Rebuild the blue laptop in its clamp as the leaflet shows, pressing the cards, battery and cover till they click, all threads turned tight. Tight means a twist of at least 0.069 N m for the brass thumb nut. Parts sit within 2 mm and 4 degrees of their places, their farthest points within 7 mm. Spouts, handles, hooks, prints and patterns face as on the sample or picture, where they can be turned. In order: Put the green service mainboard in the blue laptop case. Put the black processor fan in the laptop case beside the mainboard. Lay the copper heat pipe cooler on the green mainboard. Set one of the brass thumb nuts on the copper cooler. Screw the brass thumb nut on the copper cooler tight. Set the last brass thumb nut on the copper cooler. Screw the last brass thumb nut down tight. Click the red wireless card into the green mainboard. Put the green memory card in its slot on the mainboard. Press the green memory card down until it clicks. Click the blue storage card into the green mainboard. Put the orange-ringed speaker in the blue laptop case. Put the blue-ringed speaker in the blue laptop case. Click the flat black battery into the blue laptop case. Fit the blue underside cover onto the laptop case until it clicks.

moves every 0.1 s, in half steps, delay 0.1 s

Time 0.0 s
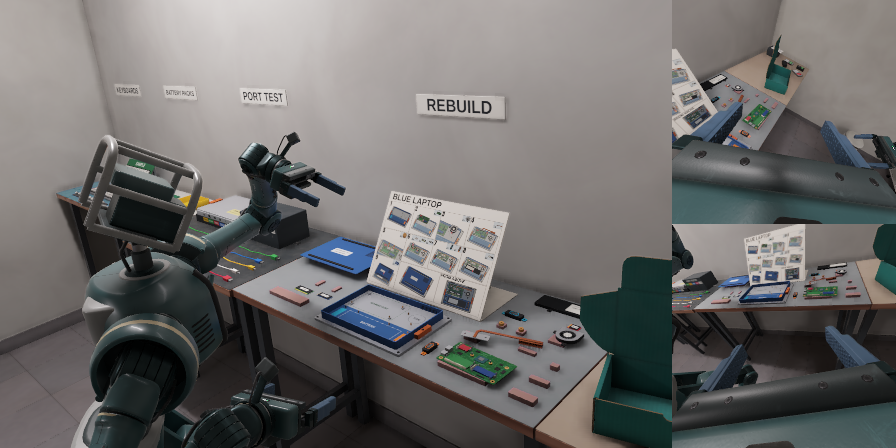C521 R467660462542536584590499456110e383682402 L485606568580538453454489412110e431639644

hold
R500496500 L500496500
R500488500e500488500 L500488500e500488500
R500476500e499474502 L500476500e500474500
R500464500e497460501 L500462500e499462502
R500454500e501456498 L500454500e500454500
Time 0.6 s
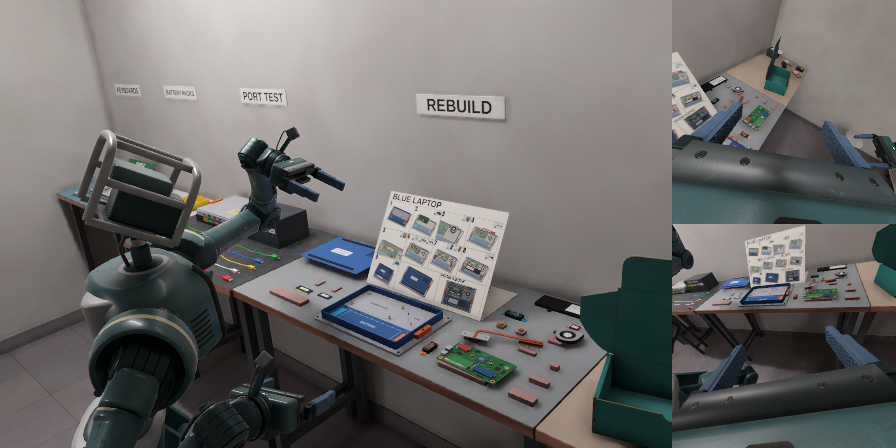C521 R467656462542536584590499456110e383680402 L485602568580538453454489412110e431636644

R500444500e507452495 L500444500e504448496
R500448500e506456496 L500450500e504452496
R500456500e503458499 L500456500e501458498
R500462500e497462501 L500462500e499462502
R500462500e497460501 L500460500e500460500
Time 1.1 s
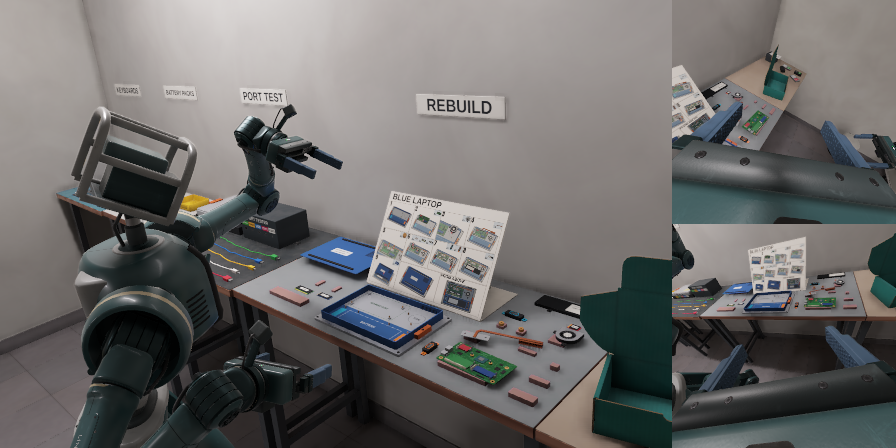C521 R467643462542536583590499456110e384668401 L485589568580538453454489412110e432624644

R500462500e497460501 L500462500e499462502
R500460500e499460502 L500462500e499460502
R500456500e500458500 L500458500e500458500
R500456500e500456500 L500456500e500456500
R500458500e500456500 L500456500e500456500
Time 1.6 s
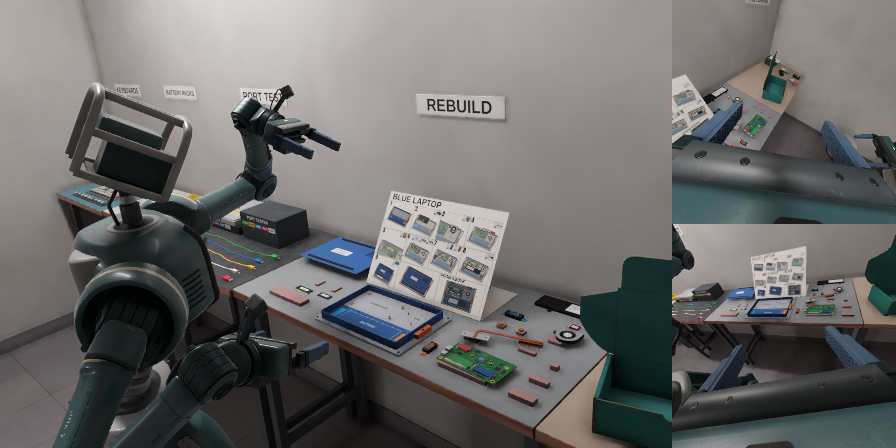C521 R467632462542536583590499456110e384657402 L485578568580538453454489412110e432613644

R500458500e499458502 L500458500e500458500
R500456500e500456500 L500456500e500456500
R500458500e500458500 L500458500e500456500
R500464500e497460501 L500462500e496462503
R500474500e493466505 L500474500e496468504
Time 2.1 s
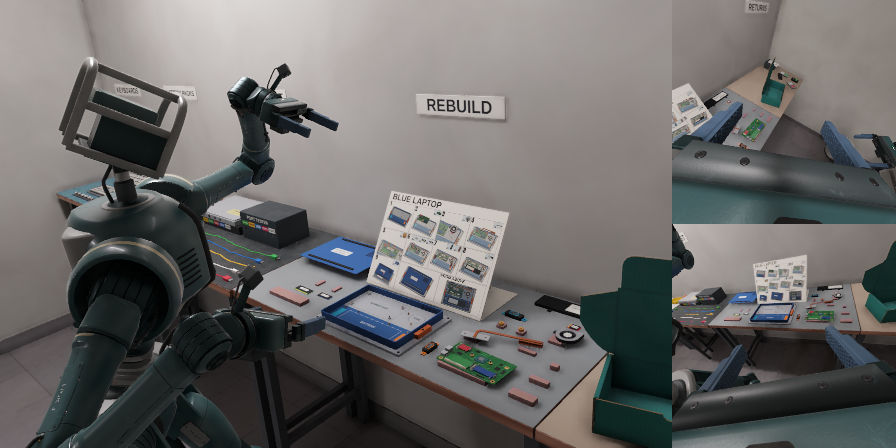C521 R467621462542536583590499456110e384645402 L485566568580538453454489412110e432601644

R500486500e494480504 L500488500e496484504
hold
R500500500
hold
L500498500
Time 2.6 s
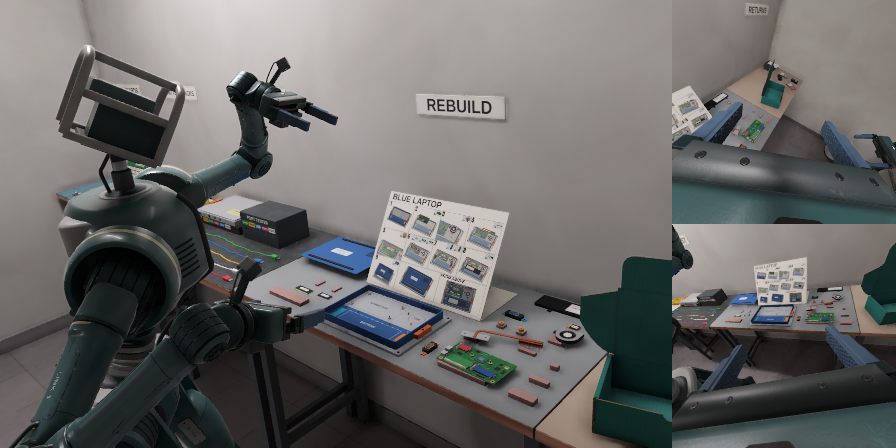C521 R467619462542536584590499456110e383641402 L485564568580538453454489412110e431597644

hold
B502500504
B507499514
B513498528
B519497541
B525497552
